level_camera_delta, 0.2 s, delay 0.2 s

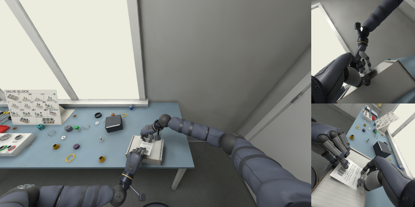R -58 630 362, -2 99 -10, -97 0 23, 6, tips 16 31 124, 16 61 125, 6 43 73, -10 40 65, -21 39 59. L -69 621 284, 31 54 78, -20 84 -50, 8, tips 15 -30 124, 15 -63 125, 7 -43 73, -10 -41 65, -22 -40 59. Base. Camera 721, 0 65 76, 100 0 0

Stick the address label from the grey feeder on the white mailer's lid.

R501507499500500500509t499495502i499507501m500500501r500500500l500500501 L496501479500500500501t500501500i501500500m500500500r500500501l501501501 B500500500
